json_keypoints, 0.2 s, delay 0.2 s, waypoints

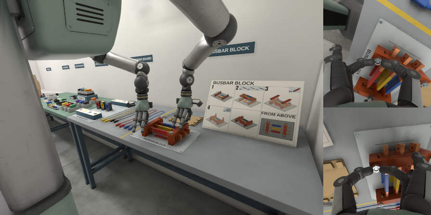R 521 -84 65, -12 1 -99, -99 2 12, 12, tips 0 -17 129, 23 84 142, 0 12 130, -23 87 141. L 381 95 65, -12 -5 -99, 91 40 -12, 11, tips 0 17 129, 23 -86 142, 0 -12 130, -23 -86 142. Base. Camera -135 -450 387, 75 60 -29, 61 -79 -7
{"right": {"points": [535.2, -85.0, 184.4, 536.8, -84.4, 63.3, 505.4, -83.8, 67.1], "thumb": [0.0, -17.4, 129.1], "index": [23.0, 83.6, 142.1], "middle": [0.0, 11.9, 130.0], "ring": [-23.0, 87.1, 141.2]}, "left": {"points": [394.8, 100.6, 183.6, 395.2, 101.1, 62.6, 366.6, 88.6, 66.5], "thumb": [0.0, 16.9, 128.6], "index": [23.0, -86.1, 141.7], "middle": [0.0, -12.2, 130.2], "ring": [-23.0, -85.9, 141.7]}, "base": [0.0, 0.0, 0.000]}

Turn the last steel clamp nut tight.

{"right": {"points": [530.6, -95.5, 182.4, 528.1, -91.9, 62.1, 515.7, -76.4, 64.5], "thumb": [0.0, -7.4, 123.7], "index": [23.0, 77.7, 144.5], "middle": [0.0, -2.3, 121.8], "ring": [-23.0, 88.5, 139.7]}, "left": {"points": [394.6, 87.5, 182.8, 389.9, 91.0, 62.5, 372.4, 100.3, 65.1], "thumb": [0.0, 8.4, 123.6], "index": [23.0, -80.8, 143.9], "middle": [0.0, 3.7, 121.1], "ring": [-23.0, -83.7, 142.5]}, "base": [0.0, -0.1, -0.001]}
